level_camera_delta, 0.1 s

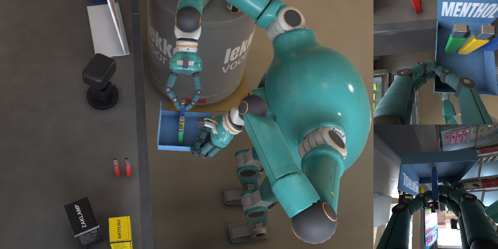R 60 1039 689, -2 62 -78, 100 -3 -5, 7, tips 0 -13 145, 12 11 147, -12 11 147. L 105 1099 588, -50 87 0, 4 3 100, 0, tips 0 7 145, 12 -7 146, -12 -7 146. Camera 1163, 6 86 51, 100 -7 0

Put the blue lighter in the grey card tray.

R500520499500500500493t500512495i500490496m500490496 L501500500500500500500t500477486i500519491m500522488
